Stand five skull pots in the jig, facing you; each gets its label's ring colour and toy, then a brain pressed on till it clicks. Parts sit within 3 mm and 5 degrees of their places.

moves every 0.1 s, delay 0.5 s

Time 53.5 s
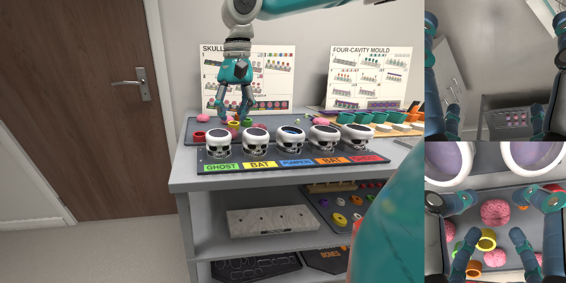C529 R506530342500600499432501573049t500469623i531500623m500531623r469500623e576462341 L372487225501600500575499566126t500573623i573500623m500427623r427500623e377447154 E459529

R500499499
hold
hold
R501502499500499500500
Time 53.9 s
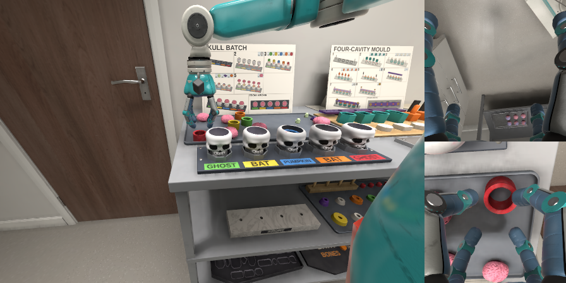C529 R487539348500600499427501568049t500469623i531500623m500531623r469500623e558471345 L372486225501600500575499566126t500573623i573500623m500427623r427500623e377447154 E459529

R501505498500497500500
R501509497500495500500
R501512496500493500500
R500511496500494500500
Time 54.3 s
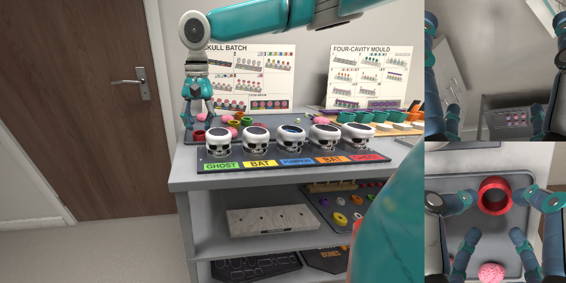C529 R486539349500600500427500568049t500469623i531500623m500531623r469500623e557471345 L372486225501600500575499566126t500573623i573500623m500427623r427500623e377447155 E459529

R500507497500496500500t500503500i497500500m500497500r503500500
R501503499t500504500i496500500m500496500r504500500
Rt500504500
Rt500501500
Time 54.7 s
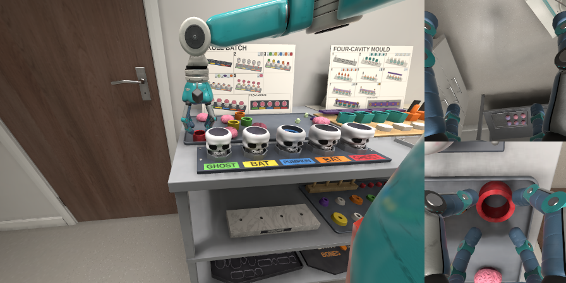C529 R486543348500600500423500564049t500469623i531500623m500531623r469500623e556473345 L372486225501600500575499566126t500573623i573500623m500427623r427500623e377447155 E459529

Rt500506498i491500497m500491497r509500497
Rt500502499i497500499m500497499r503500499
Rt500507498i490500497m500490497r510500497
Rt500511496i484500494m500484494r516500494
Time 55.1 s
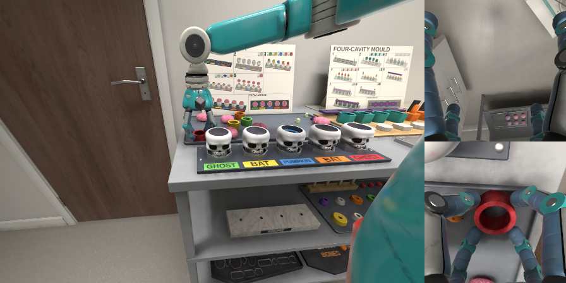C529 R486546347500600500420500560043t500472623i528500623m500528623r472500623e556475345 L372486225501600500575499566126t500573623i573500623m500427623r427500623e377447155 E459529

R500497499t500513495i482500493m500482493r518500493
R501490499t500511495i483500493m500484493r517500493
R503481499t500510496i485500494m500485494r515500494
R512467498t500509497i487500495m500487495r513500495
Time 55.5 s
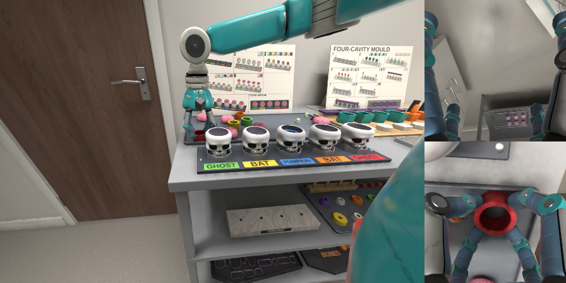C529 R486546347500600500420500560039t500474622i526500622m500526622r474500622e556475345 L372486225501600500575499566126t500573623i573500623m500427623r427500623e377447155 E459529

R524457496t500508497m500488495
R541461495i488500496m500488496r512500496
R554473493t500508497i489500496m500489496r511500496e554474486
R561486492500500500500t500507497
